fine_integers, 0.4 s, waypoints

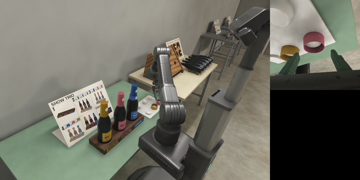R 400 -402 782, -52 19 -83, -34 -94 0, 76. Base. Camera -273 687 1609, 57 -63 -52, -70 -71 9
39976,-40209,78232,-28689,5006,8667,7558,0,0,0

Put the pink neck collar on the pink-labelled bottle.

40312,-40293,75042,-28432,4967,9223,3159,-1,3,1
